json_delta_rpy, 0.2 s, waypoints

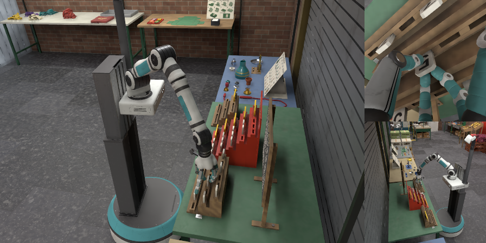R 491 -410 117, 10 -1 -99, 99 -8 10, 20, tips 0 -18 147, 113 -37 129, 10 15 146, -11 14 147, -112 -36 130. Base. Camera 569 -1501 1144, -15 83 -54, 99 15 -5

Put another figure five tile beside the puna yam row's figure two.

{"arm": {"position": {"x": 0.2, "y": 1.3, "z": -0.2}, "index": {"index_x": 0.2, "index_y": -0.1, "index_z": -0.2}, "middle": {"middle_x": 0.0, "middle_y": 0.1, "middle_z": 0.0}, "ring": {"ring_x": -0.3, "ring_y": 0.7, "ring_z": -0.6}, "little": {"little_x": 0.1, "little_y": 0.3, "little_z": 0.5}}, "base": {"forward": 0.0, "left": -0.1, "turn_left": 0.0}}
